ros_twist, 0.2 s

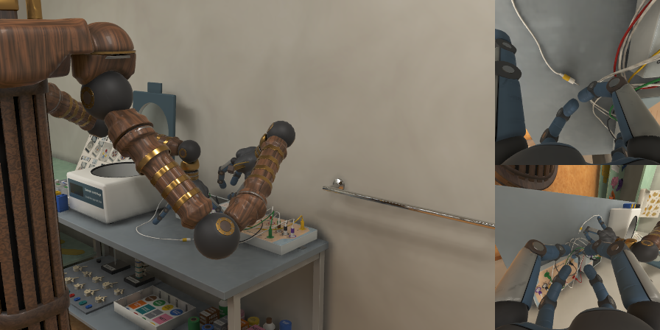R 516 -253 271, 0 71 -71, 71 49 50, 44, tips 0 -32 179, 32 0 179, 0 32 179, -32 0 179. L 573 21 63, 0 -1 -100, 79 62 0, 5, tips 0 15 161, 140 0 162, 0 -10 159, -145 0 158. Base. Camera -650 -1413 755, 71 66 -24, 68 -73 -1

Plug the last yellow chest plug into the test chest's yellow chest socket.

right_twist: {linear: {x: 0.000, y: 0.000, z: 0.000}, angular: {x: 0.00, y: 0.00, z: 0.00}}
right_gripper: {position: 0.045}
right_thumb: {thumb_x: 0.000, thumb_y: 0.000, thumb_z: 0.000}
right_index: {index_x: 0.000, index_y: 0.000, index_z: 0.000}
right_middle: {middle_x: 0.000, middle_y: 0.000, middle_z: 0.000}
right_ring: {ring_x: 0.000, ring_y: 0.000, ring_z: 0.000}
left_twist: {linear: {x: 0.002, y: -0.001, z: -0.075}, angular: {x: 0.00, y: 0.00, z: 0.00}}
left_gripper: {position: 0.011}
left_thumb: {thumb_x: 0.000, thumb_y: 0.012, thumb_z: 0.015}
left_index: {index_x: 0.005, index_y: 0.000, index_z: 0.000}
left_middle: {middle_x: 0.000, middle_y: -0.033, middle_z: 0.021}
left_ring: {ring_x: -0.012, ring_y: 0.000, ring_z: -0.010}
cmd_vel: {linear: {x: 0.000, y: 0.000}, angular: {z: 0.00}}
